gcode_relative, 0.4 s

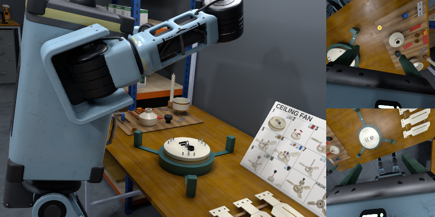R 432 14 530, 0 0 -100, 0 -100 0, 110. L 374 440 283, 0 0 -100, 50 87 0, 110. Base. Camera -124 -968 668, 37 87 -34, 93 -37 6

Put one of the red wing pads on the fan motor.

M100 (base) 77.0 63.4 -0.8
